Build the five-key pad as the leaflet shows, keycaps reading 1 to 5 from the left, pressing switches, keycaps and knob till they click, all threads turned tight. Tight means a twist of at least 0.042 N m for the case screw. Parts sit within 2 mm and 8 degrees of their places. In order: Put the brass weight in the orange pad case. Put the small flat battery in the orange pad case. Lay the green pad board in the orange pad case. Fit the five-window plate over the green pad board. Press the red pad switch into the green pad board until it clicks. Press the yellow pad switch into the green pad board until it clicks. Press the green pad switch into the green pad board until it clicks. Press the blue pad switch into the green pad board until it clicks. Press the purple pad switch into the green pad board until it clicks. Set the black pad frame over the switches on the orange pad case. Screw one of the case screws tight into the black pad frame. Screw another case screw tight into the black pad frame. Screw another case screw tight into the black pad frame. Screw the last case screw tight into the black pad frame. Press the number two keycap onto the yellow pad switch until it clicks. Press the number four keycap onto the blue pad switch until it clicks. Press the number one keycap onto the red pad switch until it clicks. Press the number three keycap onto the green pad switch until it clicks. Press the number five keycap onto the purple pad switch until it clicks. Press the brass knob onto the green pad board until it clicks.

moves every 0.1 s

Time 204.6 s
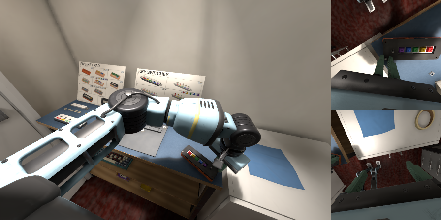C536 R614569269500600501595500467110e633517194 L553611303501600500442500582012e477545310

L500501500500446500500e500498500
L500500501500447500500
L501499500500446500500e501496499
L501500500500446500500
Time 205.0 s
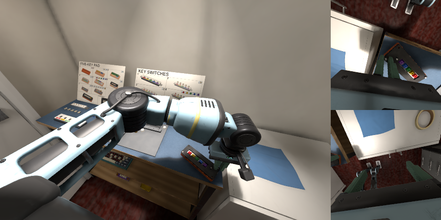C536 R614569269500600501595500467110e633517194 L553611304501600500401501514012e477544310

L500500500500446500500e502495499
L500501500499445500500
L500500500500446500500
L500500500500446500500e501496499
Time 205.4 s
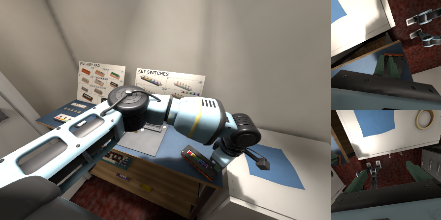C536 R614569269500600501595500467110e633517194 L553611303501600500423501437012e477543310

L500500500500446500500
L500500500500446500500e500494499
L499501500500445500500
L500499500500446500500
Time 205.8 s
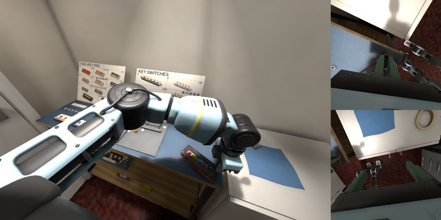C536 R614570269500600501595500467110e633517194 L553611304501600500495500400012e478541309

L500500500500447500500e499497500
L500500500500447499500e502493499
L500500500500446500500
L500500500499445500500e500495499
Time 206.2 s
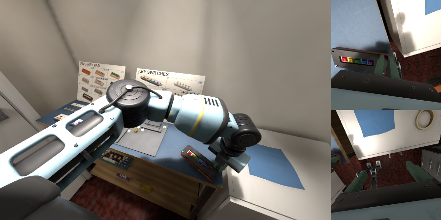C536 R614569269500600501595500467110e633517194 L553611304501600500570500428012e478539309

L500501500499446500500
L500499500500446500500e502492498
L500500500500446500500
L500500500500446500500
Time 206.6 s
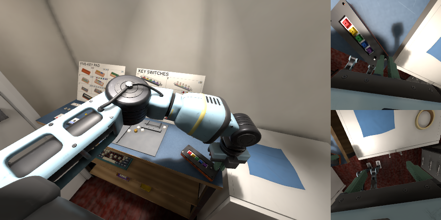C536 R614569269500600501595500467110e633517194 L553611303501600500600499503012e479536308

L499500500500446500500e502493498
L500500500500446500500
L500500500500446500500
L500501500500446500500e501491497
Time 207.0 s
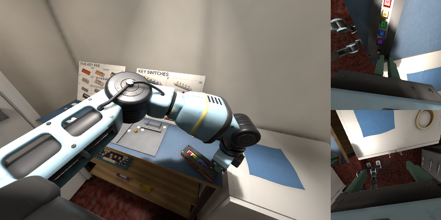C536 R614569269500600501595500467110e633517194 L553611304501600500566500575012e479534307

L500500500500458500500
L500500500500479500500
hold
hold
L500500500500501500488
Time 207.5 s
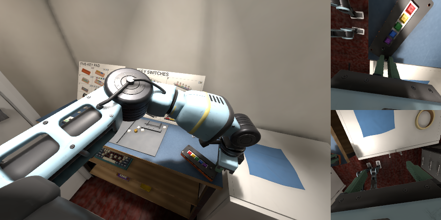C536 R614569269500600501595500467110e633517194 L553611304501600500542500591012e480532307

hold
hold
hold
L500500500500504500500
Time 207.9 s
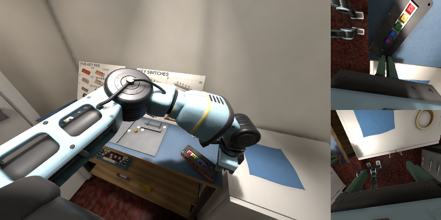C536 R614569269500600501595500467110e633517194 L553611303501600500543500590005e480532307

L500500500500523500500
L500500500500543500500e498505502
L500500500500551500500
L500500500500553500500
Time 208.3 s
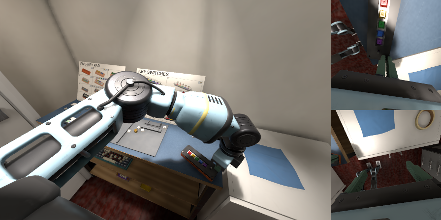C536 R614569269500600501595500467110e633517194 L553611304501600500583499556005e479534307

L500500500500555500500e499506502
L500500500500554500500
L500500500500554500500
L500500500500553500500e497506502
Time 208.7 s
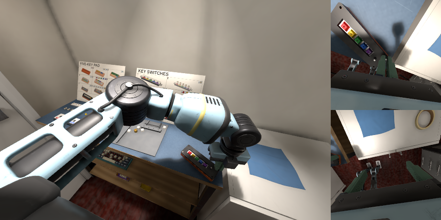C536 R614569269500600501595500467110e633517194 L553611303501600500597499476005e478537308

L500500500500554500500
L500500500500555500500e499504501
L500500500500555500500
L500500500500553500500e499505501
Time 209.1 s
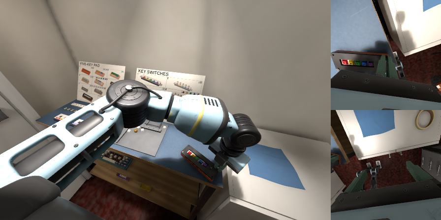C536 R614569269500600501595500467110e633517194 L553611303501600500548500412005e478539309

L500500500500553500500
L500500500500554500500e498504501
L500500500500554500500
L500500500500554500500e500501500
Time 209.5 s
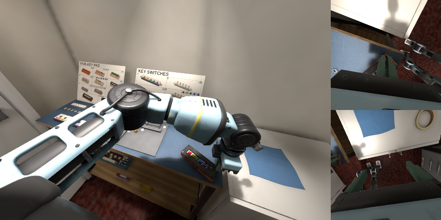C536 R614569269500600501595500467110e633517194 L553611303501600500468500405005e478542309

L500500500500554500500
L500500500500554500500
L500500500500554500500e498504501
L500500500501554500500
